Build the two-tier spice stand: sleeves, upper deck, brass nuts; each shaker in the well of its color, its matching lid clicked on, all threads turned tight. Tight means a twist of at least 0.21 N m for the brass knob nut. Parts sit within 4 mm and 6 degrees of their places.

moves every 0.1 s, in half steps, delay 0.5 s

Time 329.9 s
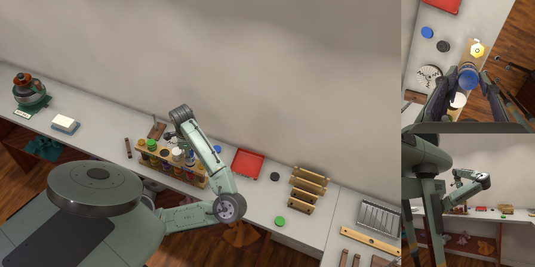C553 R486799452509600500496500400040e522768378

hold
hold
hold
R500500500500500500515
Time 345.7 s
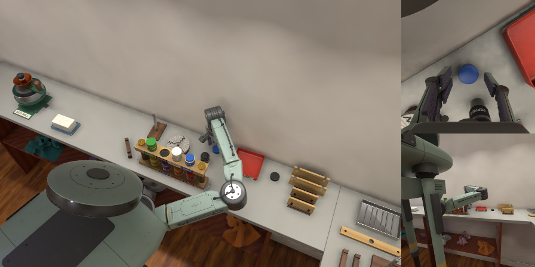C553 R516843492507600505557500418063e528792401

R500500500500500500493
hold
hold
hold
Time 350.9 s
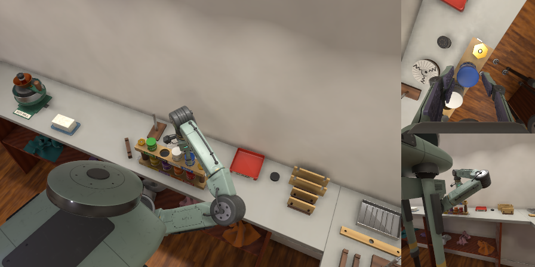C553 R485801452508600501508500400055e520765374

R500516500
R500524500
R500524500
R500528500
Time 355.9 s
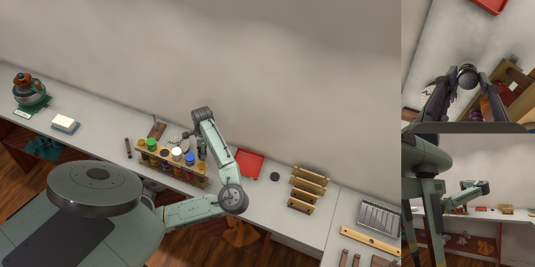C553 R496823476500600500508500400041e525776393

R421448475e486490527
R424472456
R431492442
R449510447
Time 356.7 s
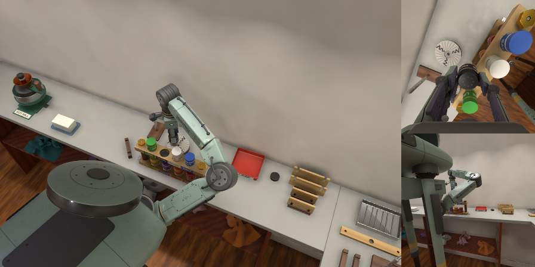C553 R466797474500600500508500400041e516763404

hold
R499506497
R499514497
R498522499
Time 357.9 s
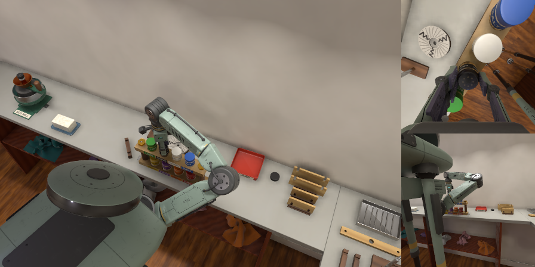C553 R457805465500600500508500400041e518765402

hold
hold
hold
hold
R504484500
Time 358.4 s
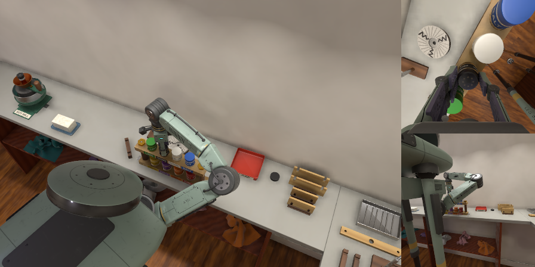C553 R457806465500600500508500400041e518765402

R512456499
R531438500
R558438501
R585452501
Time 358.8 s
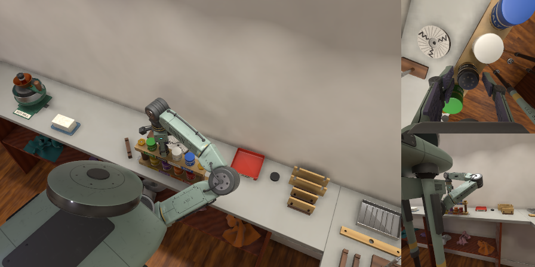C553 R457806465500600500508500400056e518765402

R601470500
R610488500e520522461
R614504498
R608518495e513518453
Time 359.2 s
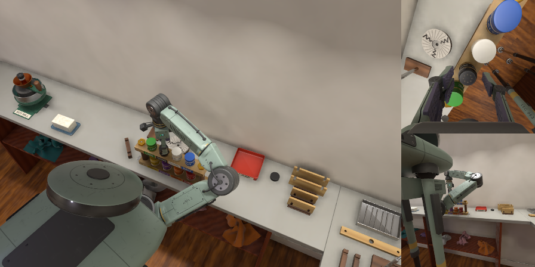C553 R460798465500600500508500400056e518764401

R607528492e508510446
R608534491501500498507e510518454
R604540491e509516457
R604546491e504510457
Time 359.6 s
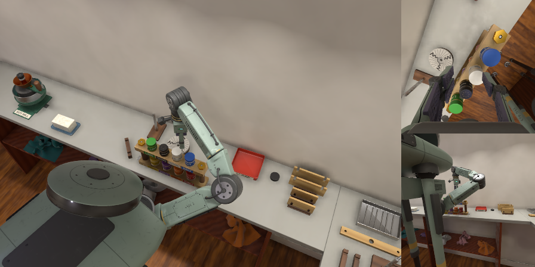C553 R481791465499600500508500400056e521767394

R603548488e506516467
R603550488e510528476
R600552489
R598554490e506522483
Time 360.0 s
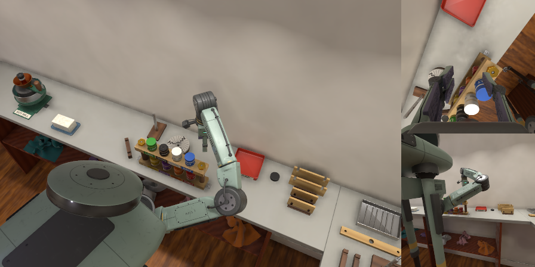C553 R504796464499600500508500400057e524771384

R597556487e502508483
R595554486e505514491
R599558488e510530498
R598560490e511534506
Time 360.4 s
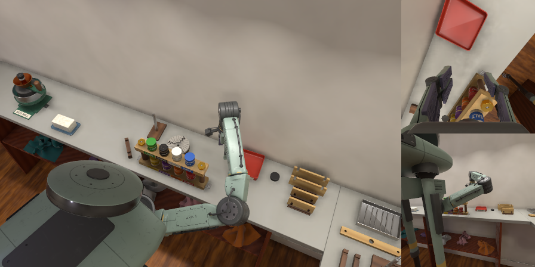C553 R528807461499600500508500400063e526777376

R593558490e511534510
R591556489e510532516
R593560490e508530520
R585558492
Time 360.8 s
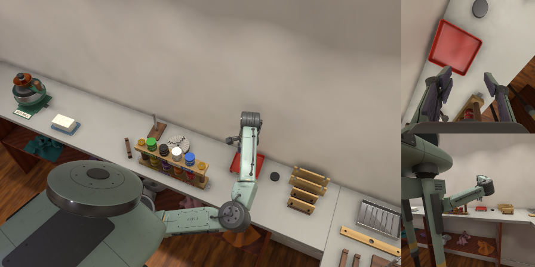C553 R546817459499600500508500400063e527780374

R566552494
R546538494
R521520499
R504504502
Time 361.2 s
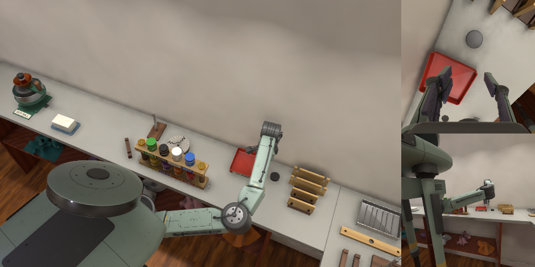C553 R567829456499600500508500400063e529787376

hold
hold
hold
R499510502
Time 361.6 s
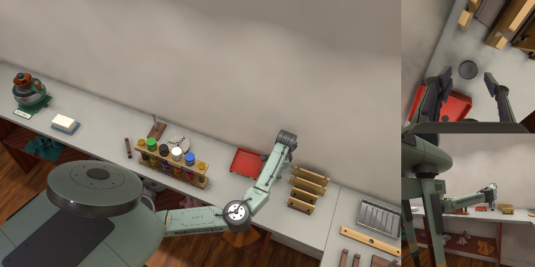C553 R581840454499600500508500400063e530793381

R497522501
R498526499
R500520500500500500482
R500512500
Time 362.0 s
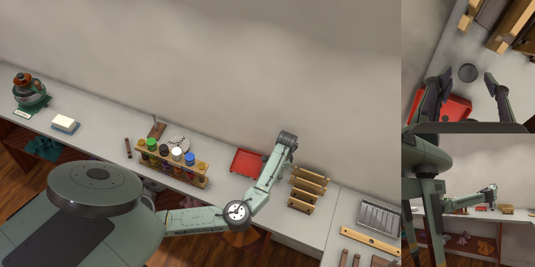C553 R582841454500600500508500400063e531793381

R499506502
R500504500
hold
R500500500500500500493
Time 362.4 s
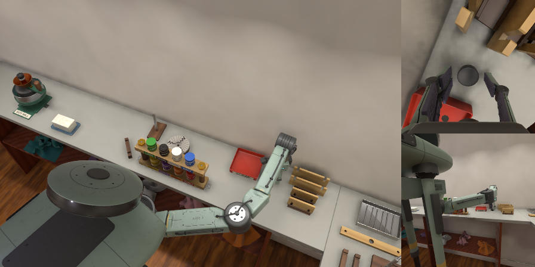C553 R582845454500600500508500400063e531795380

hold
hold
hold
R500500500500500500495
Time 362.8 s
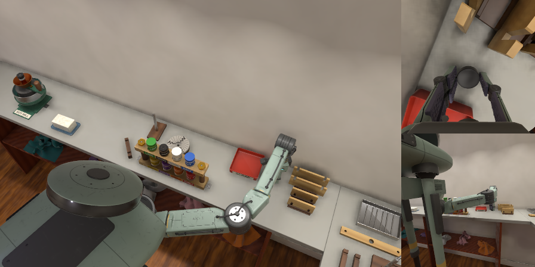C553 R582846454500600500508500400045e531796380

hold
hold
hold
R483476502
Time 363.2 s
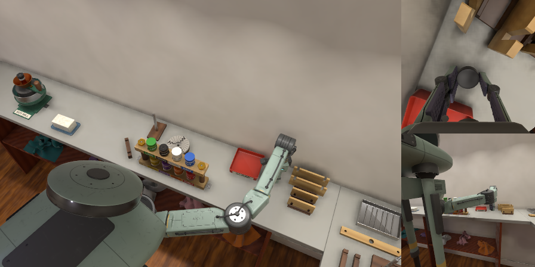C553 R582846454500600500508500400041e531796380

R463450506e495470488
R440436507e492460480
R423436510e491462478
R414438510e492468480
R409438511e490466484
R409444511e490468488
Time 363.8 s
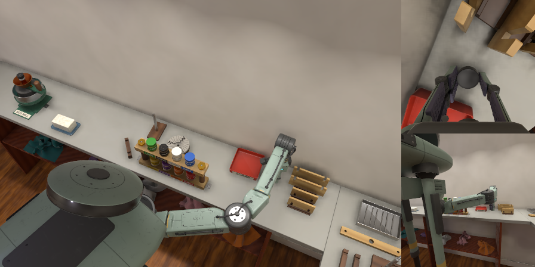C553 R580845454500600500508500400041e531795380

R408446513e490470493
R405446514e489468499
R407448510e490468502
R406448512e488466505
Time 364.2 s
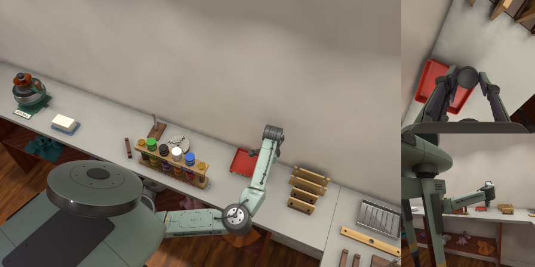C553 R565831456501600500508500400041e529787375

R406450512
R403452513
R401452512
R401456512e485462517
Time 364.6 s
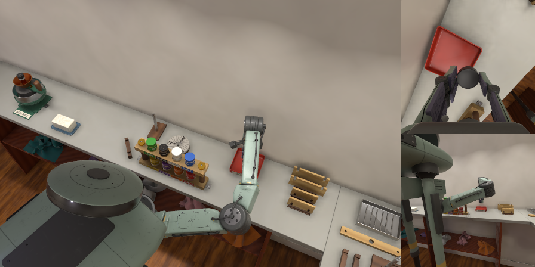C553 R546819459501600500508500400041e527780373

R400458511
R401462509
R396464509
R398472510e488478537
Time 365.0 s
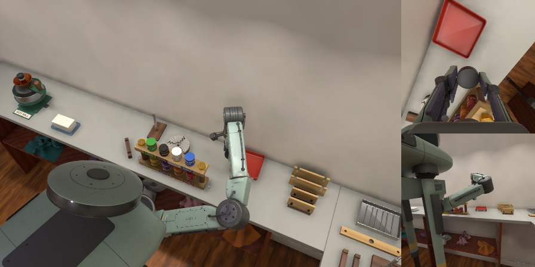C553 R526809461500600500508500400041e524773375

R396478509e495490545
R393486506e493492548
R395494502e496502556
R395502502e494504560
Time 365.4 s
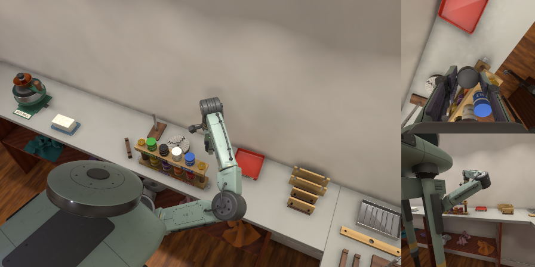C553 R504800463500600500508500400041e521766379

R400508502e496512570
R419514501e495510558
R441518501
R469514500
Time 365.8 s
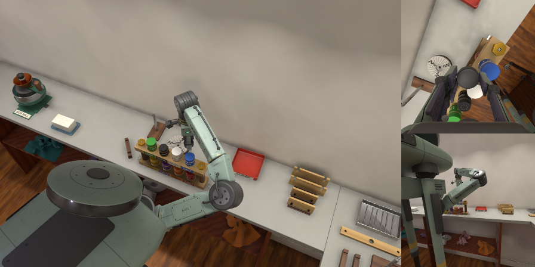C553 R482795465500600500508500400041e519762387

hold
hold
R502500501
hold
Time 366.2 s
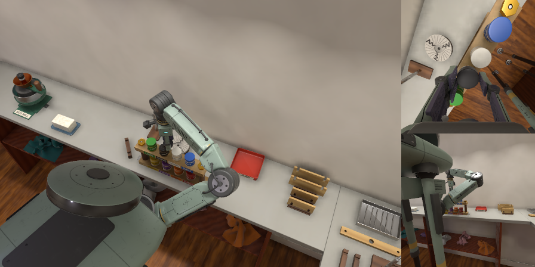C553 R460797465500600500508500400041e517763402

R502508501
R502514501
R502518501
R502518501502500501500
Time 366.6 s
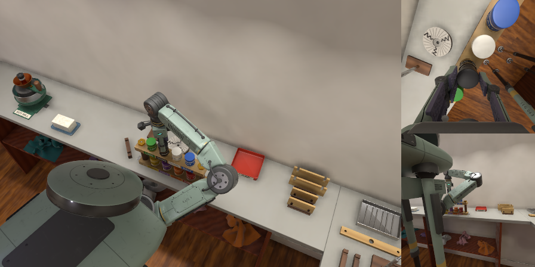C553 R457798465500600500508500400041e517763402

R500514500
R500512500
R500506500
hold
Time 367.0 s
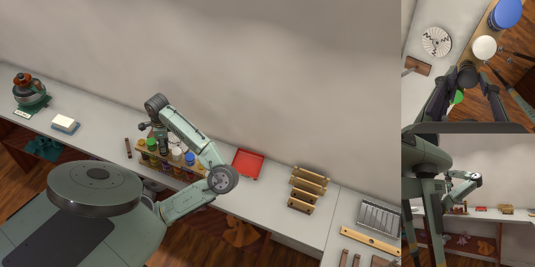C553 R458800465500600500508500400041e517764402

hold
R500500500
hold
hold
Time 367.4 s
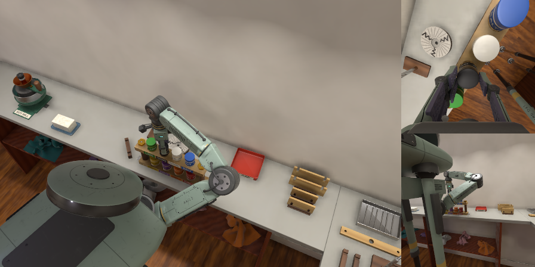C553 R458802465499600501508501400041e518765402

hold
hold
hold
hold
hold
R500500500500500500513
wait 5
R500496500
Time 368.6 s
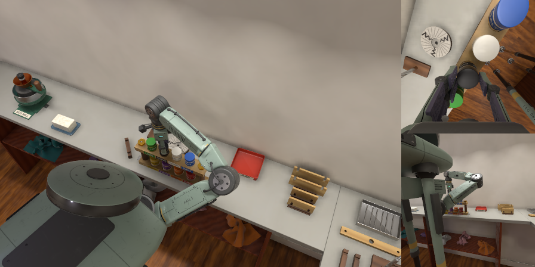C553 R458802465499600501508501400041e518765402

R500482500
R500470500498500499472
R499476502
R499490502
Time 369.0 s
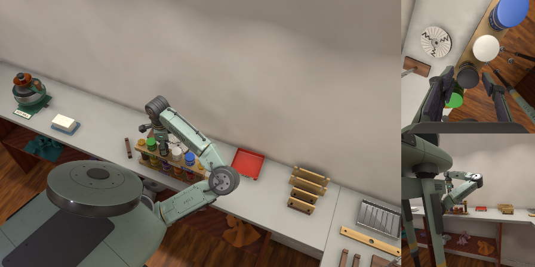C553 R458802465499600501508501400054e518765402

hold
R500504500
R500514500
R500524500
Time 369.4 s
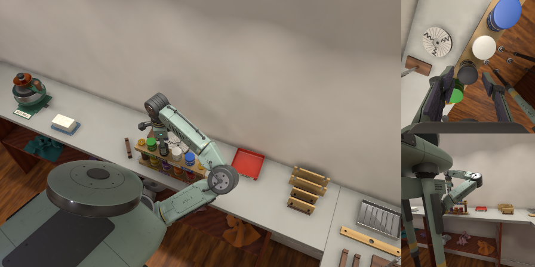C553 R458798465500600500508500400053e517764402

R500524500
R500526500
hold
hold
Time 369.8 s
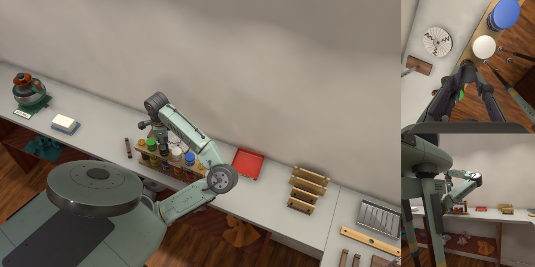C553 R458798465500600500508500400027e517763403

R502510501498500499503
R504494500
R521482498
R544474493
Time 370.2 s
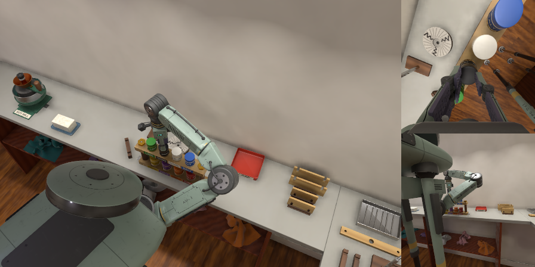C553 R457799465500600501508501400027e518764403

R573474486
R594480483500500500540
R608484482500500500540
R608486482500500500540e517522446
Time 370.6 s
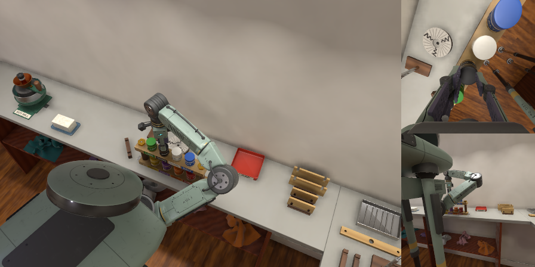C553 R459798465500600500508500400030e518764402

R609490480498500499540e504498435
R611492481498500499537e500492435
R608492479e494486438
R608496479e494494450
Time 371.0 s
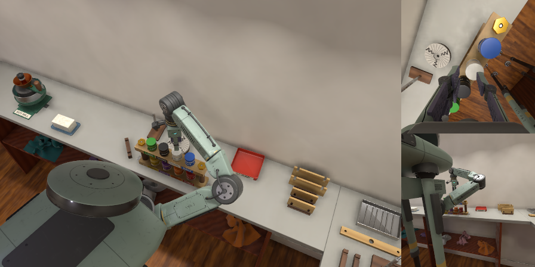C553 R475794462500600500508500400036e521768395

R593496481e500504466
R574500484e504512479
R540500492
R514500498
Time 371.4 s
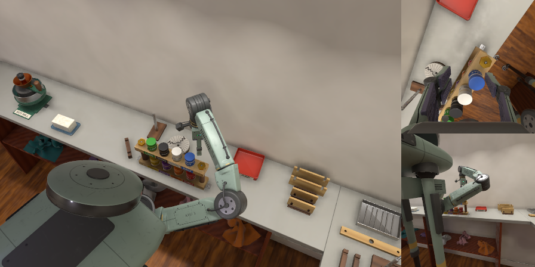C553 R498791458499600500508500400071e523770382

hold
hold
hold
R500500500
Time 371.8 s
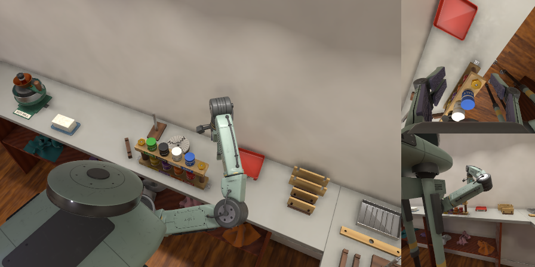C553 R516791454499600500508500400085e523770374

hold
hold
hold
hold
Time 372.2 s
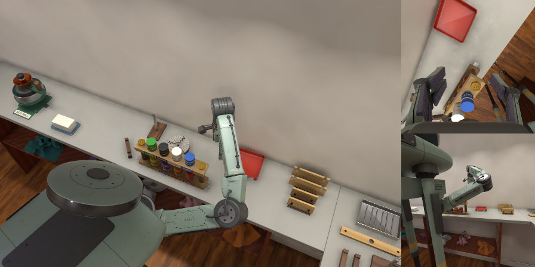C553 R517791455500600500508500400085e523770374

hold
hold
hold
hold
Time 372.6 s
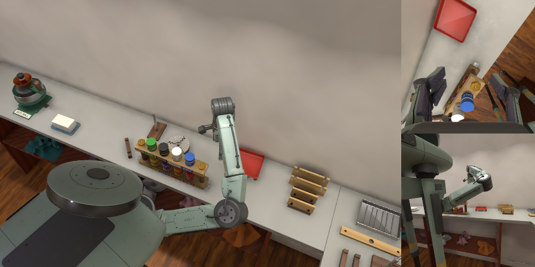C553 R517791454500600500508500400085e523770374

hold
hold
hold
hold
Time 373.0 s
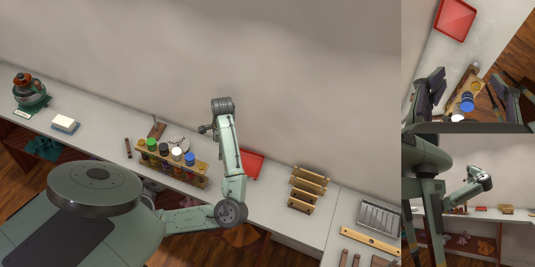C553 R517791455500600500508500400085e523770374

done
